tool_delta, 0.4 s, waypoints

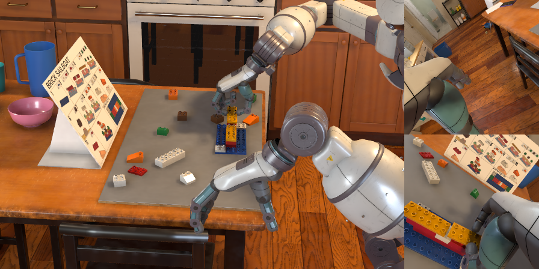R 105 896 1907, 1 100 -1, -100 1 6, 13, tips 24 34 133, 26 80 135, 9 56 79. L 75 740 1075, 0 100 0, 100 0 -6, 119, tips 21 13 152, 30 -130 154, 6 -130 154. Base. Camera 969, 0 45 89, 100 -1 0

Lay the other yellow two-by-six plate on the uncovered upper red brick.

R501500509502509502487t501508497i501494497m500500501 L500500500 B500500500
